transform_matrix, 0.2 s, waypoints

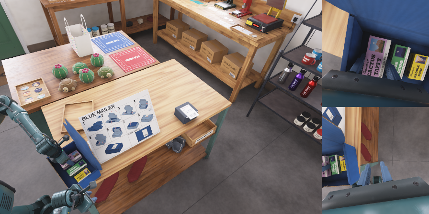R 389 -266 113, 41 11 -91, 5 -99 -11, 28. L 418 34 26, 28 0 -96, -1 -100 0, 54. Base. Camera 339 -695 1054, 52 46 -72, 69 -72 4
right matrix: 0.913 0.045 0.406 0.389 -0.002 -0.993 0.114 -0.266 0.409 -0.105 -0.906 0.113; gripper: 0.028
left matrix: 0.959 -0.005 0.284 0.418 -0.004 -1.000 -0.005 0.034 0.285 0.004 -0.959 0.026; gripper: 0.054
base: 0.000 0.000 0.000

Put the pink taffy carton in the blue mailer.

right matrix: 0.913 0.045 0.406 0.388 -0.002 -0.993 0.114 -0.266 0.409 -0.105 -0.907 0.113
left matrix: 0.958 -0.006 0.285 0.418 -0.005 -1.000 -0.005 0.035 0.285 0.003 -0.959 0.016; gripper: 0.061
